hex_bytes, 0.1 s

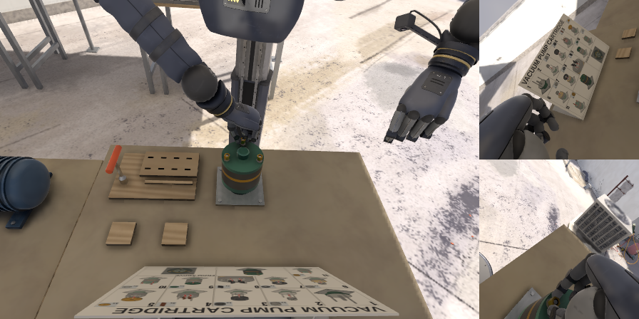R 40 491 510, 3 100 2, 97 -3 25, 1, tips 14 35 124, 17 58 125, 6 44 71, -10 40 63, -21 39 57. L 324 340 381, -1 100 -1, 62 1 78, 15, tips 17 -26 106, 17 -68 108, 7 -44 74, -10 -40 66, -21 -39 59. Base. Camera 1490, 5 75 66, 100 -6 0

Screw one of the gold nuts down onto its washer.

80180A7FC8007F3A92FFF800800800800800800800800800800800800800800800800800800800800800D78800800800800800800800800800800800800800800800800800800
